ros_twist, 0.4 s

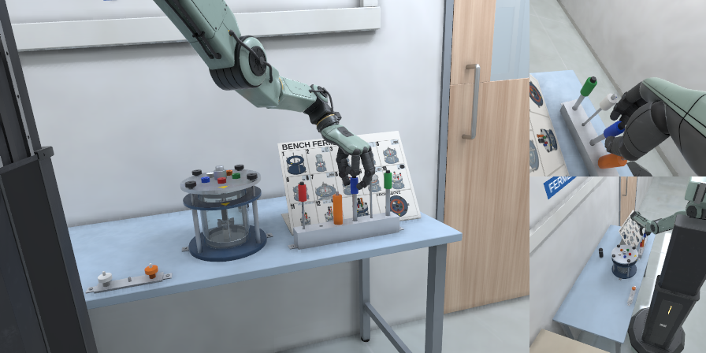R 601 339 169, 0 0 -100, 50 -86 0, 31, tips 20 31 148, 31 81 150, 8 81 150, -13 49 80. Base. Camera 195 -532 439, 17 96 -24, 98 -19 -8

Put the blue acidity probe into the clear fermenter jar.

twist: {linear: {x: 0.000, y: 0.000, z: 0.000}, angular: {x: 0.00, y: 0.00, z: 0.00}}
gripper: {position: 0.021}
thumb: {thumb_x: 0.000, thumb_y: 0.011, thumb_z: 0.003}
index: {index_x: 0.000, index_y: -0.015, index_z: 0.000}
middle: {middle_x: 0.000, middle_y: -0.013, middle_z: 0.000}
ring: {ring_x: 0.000, ring_y: 0.000, ring_z: 0.000}
cmd_vel: {linear: {x: 0.000, y: 0.000}, angular: {z: 0.000}}
